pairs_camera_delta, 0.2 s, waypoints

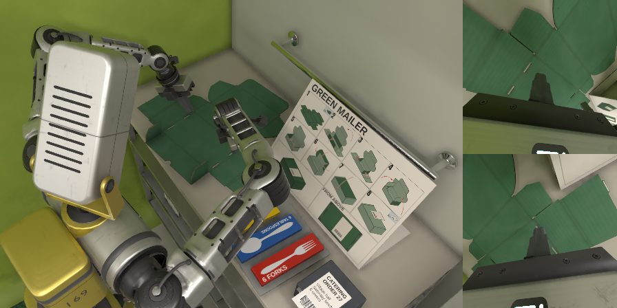R 14 -24 1283, 10 41 91, 32 85 -42, 0. L -140 -151 1381, 37 61 70, 88 2 -48, 0. Base. Camera 1036, 0 -63 -78

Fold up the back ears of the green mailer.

R: position x=+61 y=+11 z=+6 rotation rx=-4.2 ry=+4.9 rz=-3.8 | L: position x=+15 y=-33 z=+41 rotation rx=-0.2 ry=+1.7 rz=-2.0 grip=+1 | base forward=+0 left=+0 turn_left=+0.0
